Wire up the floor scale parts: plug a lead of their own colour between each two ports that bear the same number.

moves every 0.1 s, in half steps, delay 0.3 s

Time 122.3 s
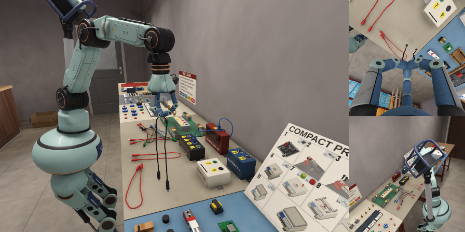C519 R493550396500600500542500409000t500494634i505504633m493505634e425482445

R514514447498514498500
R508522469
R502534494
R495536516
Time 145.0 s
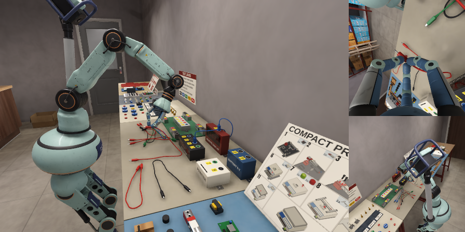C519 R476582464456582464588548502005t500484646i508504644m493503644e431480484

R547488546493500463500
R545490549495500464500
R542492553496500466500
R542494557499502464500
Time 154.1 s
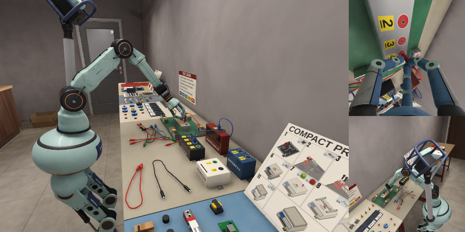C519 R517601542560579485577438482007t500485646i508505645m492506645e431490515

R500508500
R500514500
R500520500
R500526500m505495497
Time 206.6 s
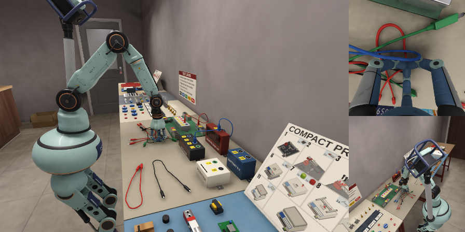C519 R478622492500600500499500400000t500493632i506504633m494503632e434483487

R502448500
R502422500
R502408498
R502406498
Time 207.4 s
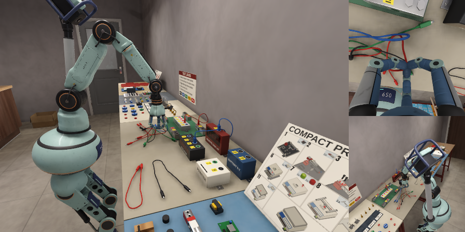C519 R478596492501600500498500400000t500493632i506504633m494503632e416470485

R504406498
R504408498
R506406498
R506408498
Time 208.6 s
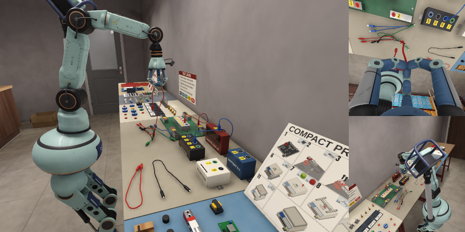C519 R481534491500600500498500400000t500493632i506504633m494503632e395461482

R500486500
hold
hold
hold
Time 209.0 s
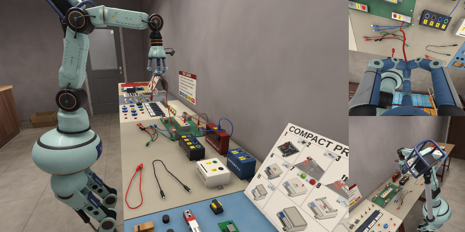C519 R481524491500600500498500400000t500493632i506504633m494503632e395461482

hold
hold
hold
hold
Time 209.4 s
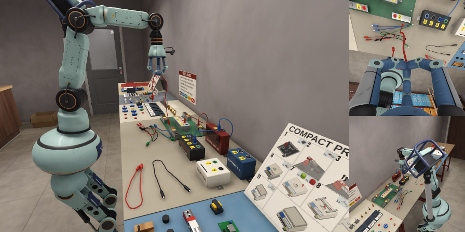C519 R481524491500600500498500400000t500493632i506504633m494503632e395461482

hold
hold
hold
hold
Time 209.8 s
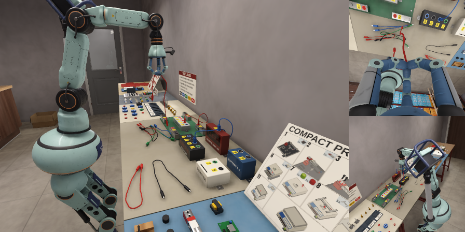C519 R481524491500600500498500400000t500493632i506504633m494503632e395461482

hold
hold
hold
hold
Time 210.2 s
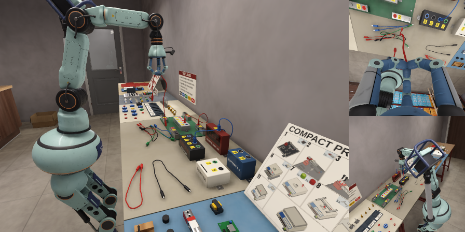C519 R481524491500600500498500400000t500493632i506504633m494503632e395461482

hold
hold
hold
hold
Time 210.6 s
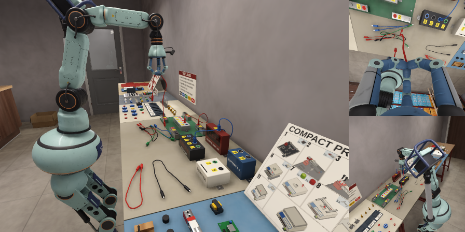C519 R481524491500600500498500400000t500493632i506504633m494503632e395461482

hold
hold
hold
hold
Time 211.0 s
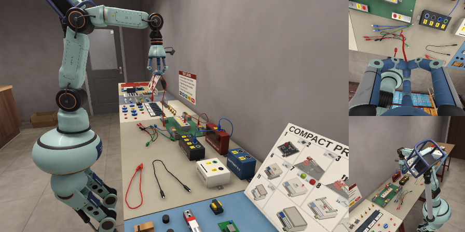C519 R481524491500600500498500400000t500493632i506504633m494503632e395461482

hold
hold
hold
hold
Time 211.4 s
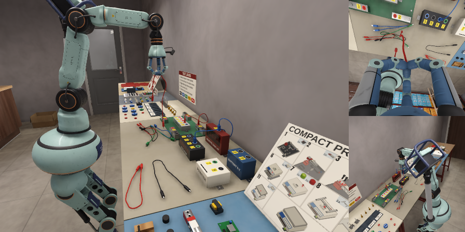C519 R481524491500600500498500400000t500493632i506504633m494503632e395461482

hold
hold
hold
hold
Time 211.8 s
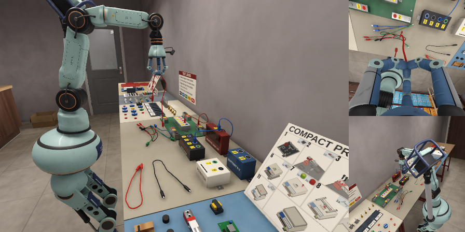C519 R481524491500600500498500400000t500493632i506504633m494503632e395461482

R477500512500510500500
R452502525500520500500
R433502533500526498500
R425506539500532500500
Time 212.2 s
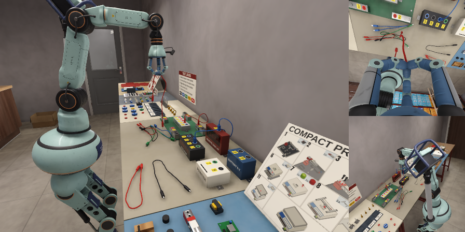C519 R481524491500600500497500400000t500493632i506504633m494503632e393460482

R417512542500536500500
R412516546502536500500
R408520545502536500500
R410524546502538500500
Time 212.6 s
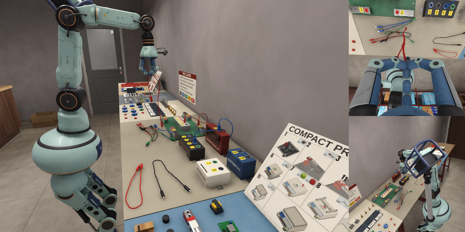C519 R466525499500600500475500403000t500493632i506504633m494503632e379457480

R415528544502536502500
R421528542502534502500
R433526535502528502500
R446526528502522500500
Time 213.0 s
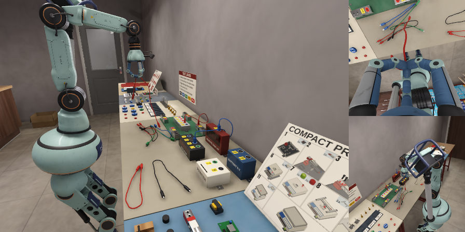C519 R446530509501600500449500414000t500493632i506504633m494503632e365457473

R471532516502514500500
R492536503
R503536486
R510532467
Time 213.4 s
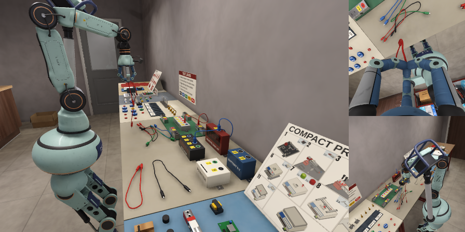C519 R432536516501600500434500425000t500493632i506504633m495503632e361458467

R519530435
R525530408
R528534392498500500500
R530542386
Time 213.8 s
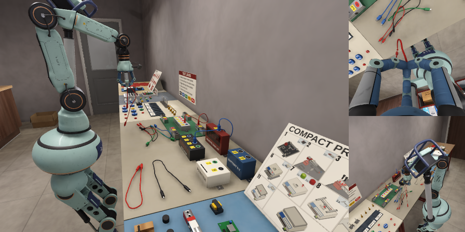C519 R433544511500600500433500426000t500493632i506504633m495503632e360458470

R530554388
R530564390
R530574396498498500500
R525582404
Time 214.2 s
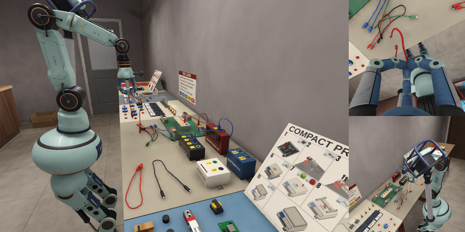C519 R440553487500600501433501426000t500493632i506504633m495503632e361457480

R522588415
R519592427
R518596439
R516600447
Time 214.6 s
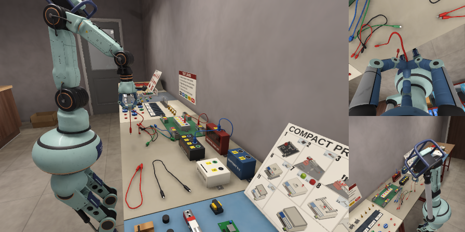C519 R446570466500600501433501426000t500493632i506504633m495503632e379458481

R511600457
R508598467498500500500
R508590477
R505582486
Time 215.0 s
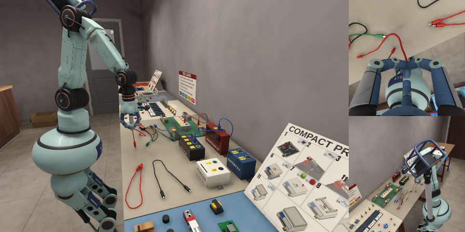C519 R450591453500600501433501426000t500493632i506504633m495503632e401463473

R503568492
R500556496
R500542498
R500530500
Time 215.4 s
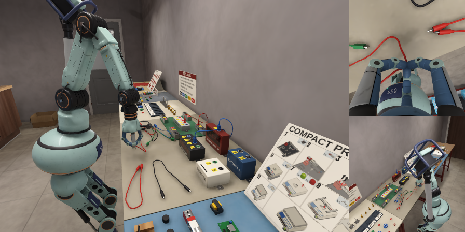C519 R451610448499600500433500426000t500493632i506504633m495503632e418471466

hold
R500504500
hold
hold
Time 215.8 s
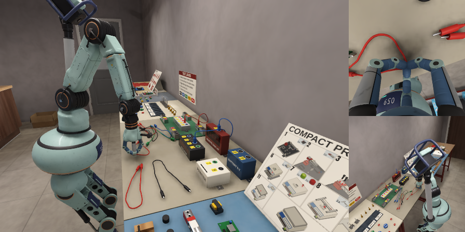C519 R451619448500600500433500426000t500493632i506504633m495503632e423475464

Ri486491487
Rt500501497i494496493m505498495
Rt500486501i510505499m489507501
Rt500478503i522512502m478513503
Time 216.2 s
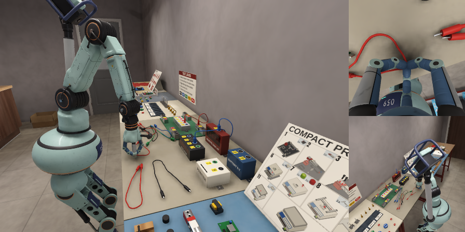C519 R451619447500600500433500426000t500493632i506504633m495503632e424475464

Rt500475504i523514503m477514504
Rt500484502i516509502
Rt500494500i507504500m493504500
Ri502501500m498501500
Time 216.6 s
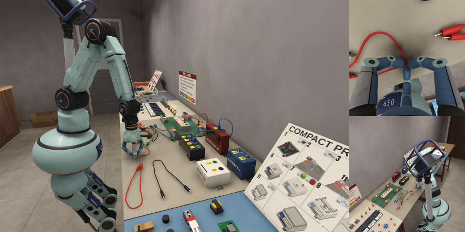C519 R451619447500600500433500426029t500476634i519511634m481511633e424475464

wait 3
R500498500
hold
R500498500
R500498500
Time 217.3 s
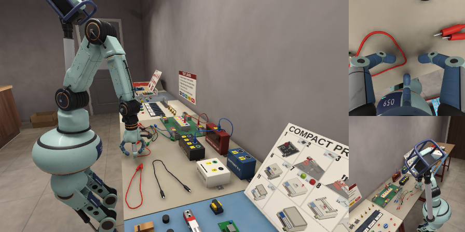C519 R451619447500600500433500426052t500466635i530517635m470517635e423475464

R500496500
R500496500
R500492500
R500488500
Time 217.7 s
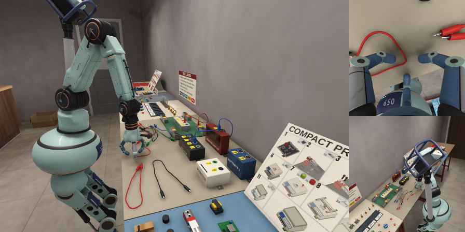C519 R451618447500600500433500426052t500466635i530517635m470517635e423475464

R500484500
R500476500
R500458500
R500436500
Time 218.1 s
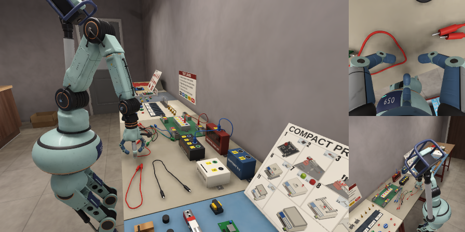C519 R451616447500600500433500426052t500466635i530517635m470517635e421473465

R500404500
R500384500
R500404500
R500442500
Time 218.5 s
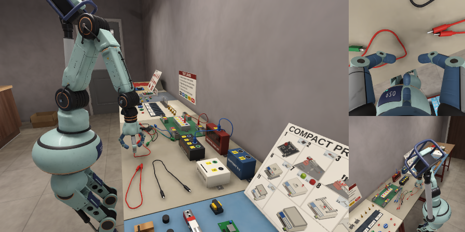C519 R451604448500600500433500426052t500466635i530517635m470517635e408466470

R502474498
hold
hold
hold
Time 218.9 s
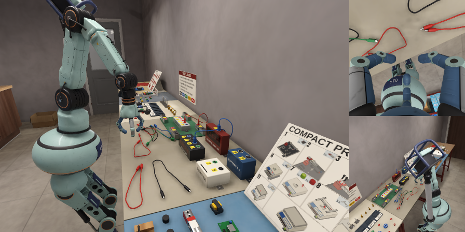C519 R451586448500600500433500426052t500466635i530517635m470517635e397461474

hold
B500498500
B500493500
B501486500
B502479500
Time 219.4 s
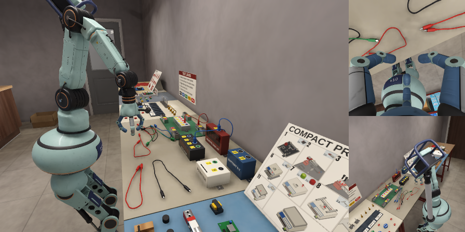C519 R451586447500600500433500426052t500466635i530517635m470517635e397461474

B502474500
B502470500
B502467499
B502467499
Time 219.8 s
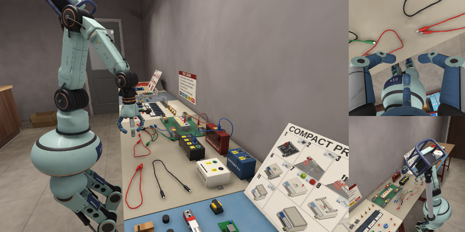C519 R454586440500600500433500426052t500466635i530517635m470517635e400461466

B502470500
B502474500
B501479500
B501485500
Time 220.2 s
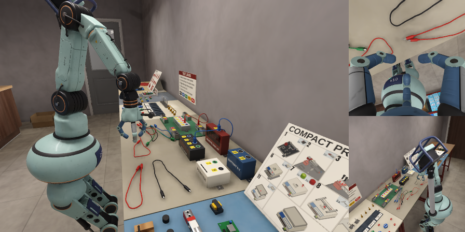C519 R459586425500600500433500426052t500466635i530517635m470517635e405461452

B501492500
hold
R500498504
hold
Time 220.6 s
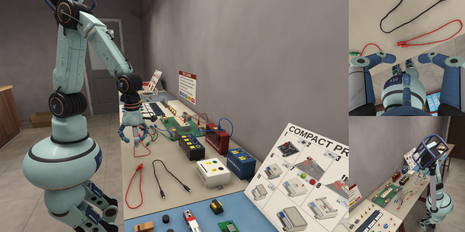C519 R461586419500600500433500426052t500466635i530517635m470517635e407461446

hold
hold
hold
hold
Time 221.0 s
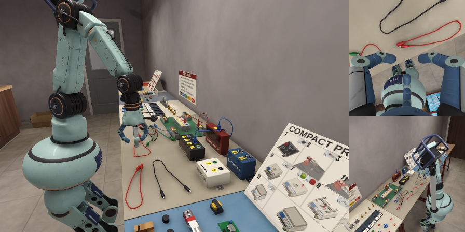C519 R461586419500600500433500426052t500466635i530517635m470517635e407461446

Rt500498502i501501502m499501502
Rt500487509i511506509m490506509
Rt500473513i525515513m475515513
Rt500462509i535520509m465520509
Rt500469504i530517503m470517503
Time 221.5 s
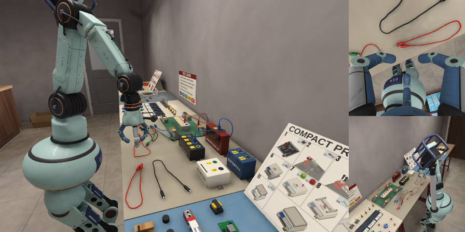C519 R461586419500600500433500426054t500465636i531518636m469518636e407461446

Rt500479499
hold
Rt500496499
hold
